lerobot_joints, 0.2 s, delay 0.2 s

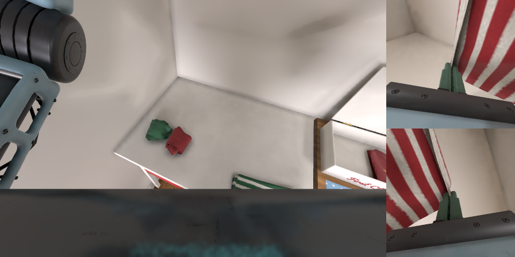R joints 133 17 -61 88 -5 -73 -30, 541 -102 1021, 80 -11 59, -58 7 81, 2. L joints 115 -3 -24 76 -13 -49 -59, 596 79 1034, 81 -8 59, 59 -5 -81, 2. Torso joints 469. Base. Head 0 55. Camera 144 0 736, 57 0 -82, 0 -100 0
{"right_j1.pos": 132.7, "right_j2.pos": 17.1, "right_j3.pos": -61.0, "right_j4.pos": 88.5, "right_j5.pos": -5.4, "right_j6.pos": -73.5, "right_j7.pos": -30.0, "right_grip.pos": 2, "left_j1.pos": 115.4, "left_j2.pos": -3.4, "left_j3.pos": -24.1, "left_j4.pos": 75.9, "left_j5.pos": -13.2, "left_j6.pos": -49.4, "left_j7.pos": -59.0, "left_grip.pos": 2, "t1.pos": 469.1, "forward.pos": 0.0, "left.pos": 0.0, "turn_left.pos": 0.0, "pan.pos": 0.0, "tilt.pos": 54.9}

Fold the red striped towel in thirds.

{"right_j1.pos": 138.1, "right_j2.pos": 14.3, "right_j3.pos": -60.5, "right_j4.pos": 78.7, "right_j5.pos": -1.0, "right_j6.pos": -69.3, "right_j7.pos": -32.0, "right_grip.pos": 0, "left_j1.pos": 124.1, "left_j2.pos": -5.0, "left_j3.pos": -23.0, "left_j4.pos": 64.7, "left_j5.pos": -9.8, "left_j6.pos": -47.5, "left_j7.pos": -60.2, "left_grip.pos": 1, "t1.pos": 469.0, "forward.pos": 0.0, "left.pos": 0.0, "turn_left.pos": 0.0, "pan.pos": 0.0, "tilt.pos": 54.8}
